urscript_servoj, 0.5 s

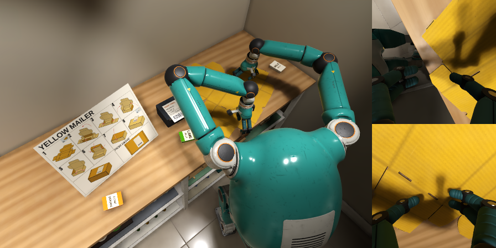R joints 127 47 -87 79 102 -81 -32, 600 -58 38, 5 5 -100, -1 100 5, 54, tips 0 -36 137, 12 35 138, -12 35 138. L joints 141 56 -91 134 -68 69 102, 306 48 47, -11 -4 -99, 99 -1 -11, 57, tips 0 38 135, 12 -36 136, -12 -36 136. Torso joints 325. Base. Camera -214 411 976, 52 -9 -85, -17 -98 0
servoj([2.2226, 0.8170, -1.5112, 1.3723, 1.7717, -1.4218, -0.5515]) # right
rq_move(145) # right
set_thumb([0.000, -0.036, 0.137]) # right
set_index([0.012, 0.035, 0.138]) # right
set_middle([-0.012, 0.035, 0.138]) # right
servoj([2.4570, 0.9779, -1.5949, 2.3421, -1.1807, 1.2078, 1.7781]) # left
rq_move(140) # left
set_thumb([0.000, 0.038, 0.135]) # left
set_index([0.012, -0.036, 0.136]) # left
set_middle([-0.012, -0.036, 0.136]) # left
set_torso([0.325])
set_base([0.000, 0.000, 0.0000])

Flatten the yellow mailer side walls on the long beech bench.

servoj([2.1601, 0.7402, -1.4339, 1.0783, 1.7138, -1.2953, -0.7875]) # right
rq_move(139) # right
set_thumb([0.000, -0.038, 0.135]) # right
set_index([0.012, 0.037, 0.137]) # right
set_middle([-0.012, 0.037, 0.136]) # right
servoj([2.3507, 1.0046, -1.6193, 2.4137, -1.1917, 1.1410, 1.7774]) # left
rq_move(141) # left
set_thumb([0.000, 0.037, 0.135]) # left
